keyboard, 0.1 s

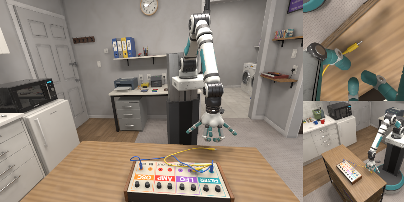R 270 431 610, 2 100 -2, -24 -2 -97, 24, tips 0 -20 133, 113 -37 129, 12 16 133, -12 16 133, -113 -36 129. Base. Camera 505, -2 33 95, 100 7 0

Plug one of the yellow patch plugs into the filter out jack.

> f13 w2 e3 j1
